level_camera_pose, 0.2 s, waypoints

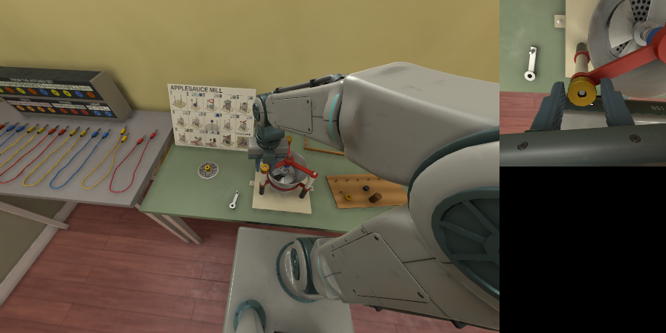R 51 451 323, 1 100 0, 100 -1 4, 37. Base. Camera 651, 0 81 59, 100 0 0
R513613331501600500600499504037 B500500500

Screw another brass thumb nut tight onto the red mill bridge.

R513613331501600500586499551037
